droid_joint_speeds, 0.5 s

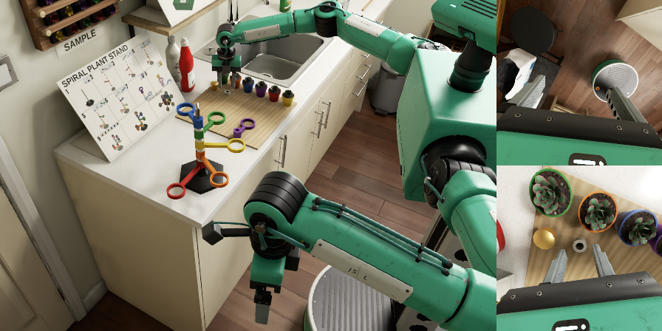R joints 91 43 -109 53 -78 76 88, 736 -478 52, 0 0 -100, -98 -18 0, 43. L joints 6 107 9 104 111 -100 17, 435 546 335, 0 0 -100, 0 -100 0, 110. Torso joints 700. Base. Camera 415 933 979, 11 -72 -69, -98 -18 3

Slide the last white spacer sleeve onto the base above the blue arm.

[-0.04, -0.03, -0.08, -0.04, 0.06, -0.10, -0.03, 0.61, 0.00, 0.01, 0.01, 0.00, 0.01, -0.01, 0.00, 0.00, -0.005, 0.000, 0.000, 0.000]
